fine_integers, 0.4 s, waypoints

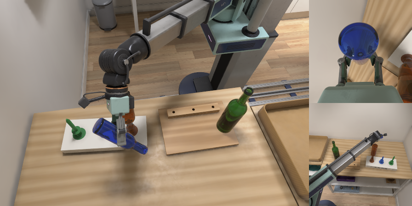R 651 698 305, 11 67 -73, 32 -72 -61, 48. Camera 571 931 854, -7 -52 -85, -99 15 -1
65147,69765,30499,-23869,-3386,-2887,4833

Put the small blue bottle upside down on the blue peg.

70955,63717,32071,-22144,-9182,-5755,3856
